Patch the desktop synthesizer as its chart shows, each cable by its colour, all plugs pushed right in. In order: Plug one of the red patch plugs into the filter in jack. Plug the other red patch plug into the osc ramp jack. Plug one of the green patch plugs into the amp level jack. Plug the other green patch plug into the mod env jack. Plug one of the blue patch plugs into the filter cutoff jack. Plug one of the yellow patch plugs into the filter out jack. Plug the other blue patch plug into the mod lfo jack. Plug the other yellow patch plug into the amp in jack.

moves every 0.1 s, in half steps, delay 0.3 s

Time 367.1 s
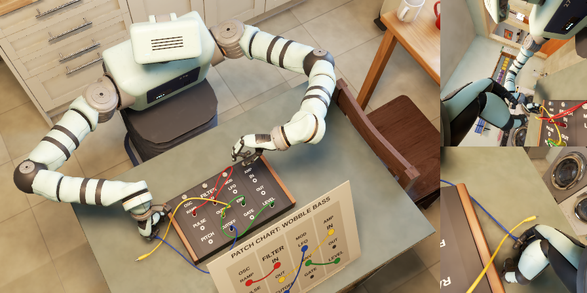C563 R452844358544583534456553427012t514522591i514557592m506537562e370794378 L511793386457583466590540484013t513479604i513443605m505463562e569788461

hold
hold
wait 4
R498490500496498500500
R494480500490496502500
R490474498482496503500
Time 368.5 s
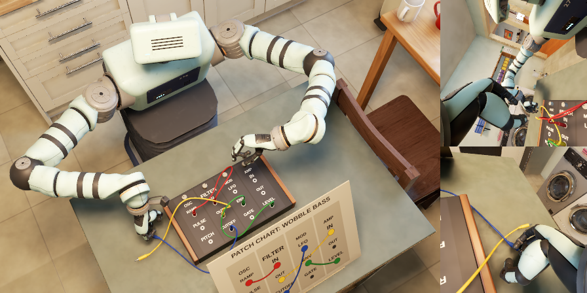C563 R449840356541589522459539418013t514522591i514557592m506537562e368792380 L511793386457583466590540484013t513479604i513443605m505463562e569788461

R484508493468492505500
R488510495470492503500
R492510498476494503500
R496506500484496501500
R498502502
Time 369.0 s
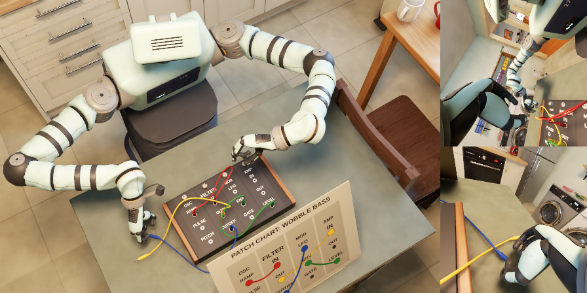C563 R445841352536593496465510407013t514522591i514557592m506537562e363793383 L510793386457583466590540484013t513479604i513443605m505463562e569788461

R500498504498500500500
hold
hold
R502510500502502504500
R506522498502504508500
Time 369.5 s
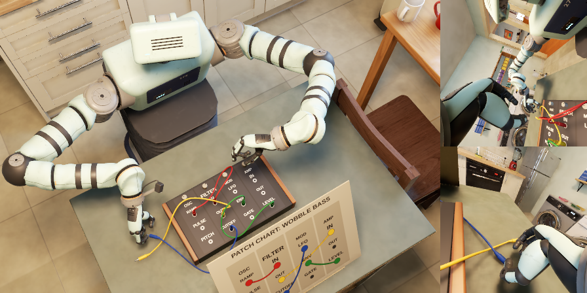C563 R444843352536593488467500406013t514522591i514557592m506537562e361794384 L510793386457583466590540484013t513479604i513443605m505463562e568788461

R508530498502502508500
R508532498502502508500
R504524500
R502512502
R502504504
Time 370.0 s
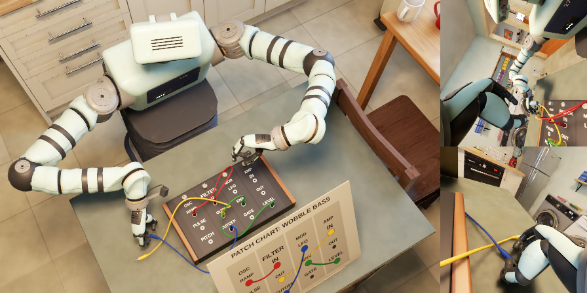C563 R445848351531595489465500406013t514522591i514557592m506537562e365797381 L511793386457583466590540484013t513479604i513443605m505463562e568788461

hold
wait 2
Rt500505500i500495500
hold
Ri500495500
Ri501494500
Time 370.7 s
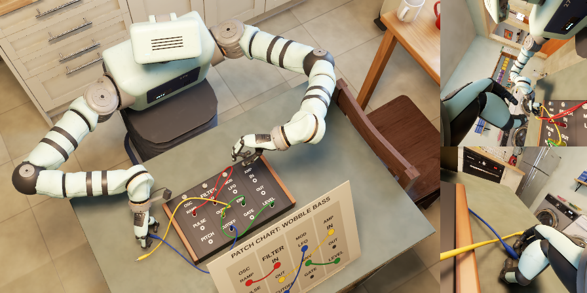C563 R445852351529595489465500406013t514522591i514557592m506537562e367799379 L511793386457583466590540484013t513479604i513443605m505463562e569788461

Rt500501500i501494500
Rt500501500i501494500
Rt500502500i500494500
Rt500503500i500495499
Rt500504500
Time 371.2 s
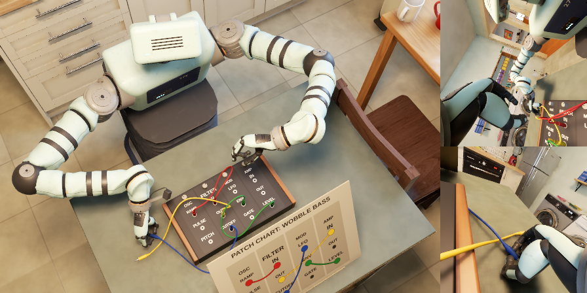C563 R445852351529595488465500406003t514527591i515549592m506537562e367799379 L510793386457583466590540484013t513479604i513443605m505463562e569788461

Rt500501499
Rt501503498i501496498m500500498
Rm500500497
Rt501504498i501496497
Rt500504499i500496498m500500497
